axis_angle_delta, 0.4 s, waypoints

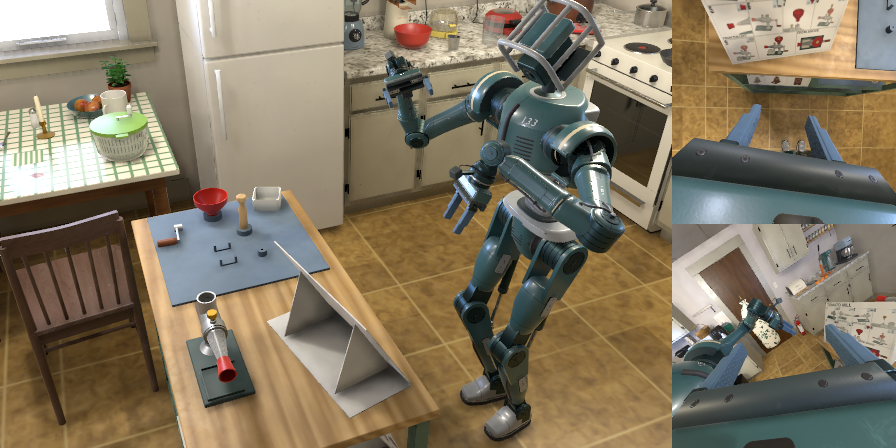R 386 -159 529, 23 97 -7, 93 -25 -28, 110. L 438 235 344, 43 -7 -90, -15 -99 0, 62. Base. Camera 1198 1464 1248, -28 -79 -54, -94 34 0

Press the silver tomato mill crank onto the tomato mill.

right position: 0.0 0.0 0.0
left position: 0.0 0.0 0.0; rotation: 0.71 0.69 0.14 0.1
base: 0.6 -7.2 8.4
